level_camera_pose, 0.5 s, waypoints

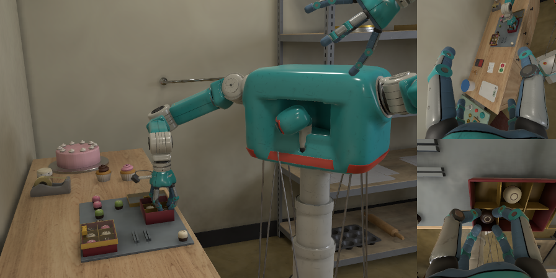R -163 547 1372, 0 100 1, 48 -1 88, 32, tips 0 -22 124, 23 0 123, 0 24 122, -22 0 122. L 236 22 878, -75 58 32, 38 -1 92, 126, tips 0 73 123, 73 0 123, 0 -73 123, -73 0 123. Base. Camera 601, -1 23 97, 100 3 0
R459637593500600501548499588032t500500500i500500500m500500500r500500500 L559505469425558532538499592126t500500500i500500500m500500500r500500500 B500500500

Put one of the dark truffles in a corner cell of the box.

R460633591500600501548499588036t500498499i501500500m500503501r497500501
